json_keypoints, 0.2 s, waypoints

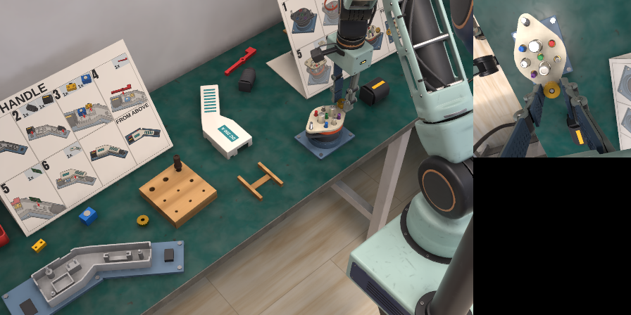R 469 -205 106, 0 0 -100, 100 -8 0, 30. Base. Camera -213 609 1116, 53 -37 -76, -62 -79 -4
{"arm": {"points": [469.4, -204.5, 226.3, 444.1, -202.8, 106.4, 494.4, -206.6, 106.3]}, "base": [0.0, 0.0, 0.000]}

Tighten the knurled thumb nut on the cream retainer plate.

{"arm": {"points": [469.2, -204.4, 226.5, 454.6, -220.8, 106.5, 484.1, -188.9, 106.5]}, "base": [0.4, -0.3, -0.001]}
